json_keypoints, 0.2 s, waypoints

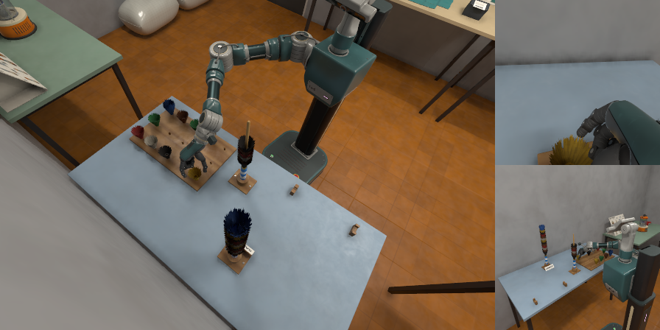R 718 -98 54, 19 41 -89, 91 -42 1, 44, tips 15 6 124, 15 87 125, 6 44 74, -10 40 66, -22 39 59. Base. Camera 904 331 898, -38 -32 -87, -72 69 6
{"arm": {"points": [694.5, -146.7, 161.1, 688.8, -84.3, 53.8, 747.0, -111.4, 54.2], "thumb": [14.9, 6.1, 124.3], "index": [15.1, 86.9, 125.3], "middle": [6.2, 43.6, 74.0], "ring": [-9.5, 40.2, 65.8], "little": [-21.7, 39.3, 59.1]}, "base": [0.0, 0.0, 0.000]}

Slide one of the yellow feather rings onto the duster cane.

{"arm": {"points": [694.7, -146.5, 160.5, 689.5, -84.2, 53.3, 746.9, -110.9, 53.7], "thumb": [14.9, 7.4, 124.3], "index": [15.1, 85.5, 125.3], "middle": [6.2, 43.7, 73.4], "ring": [-9.6, 40.7, 65.3], "little": [-21.6, 39.3, 59.1]}, "base": [-0.1, 0.1, 0.000]}
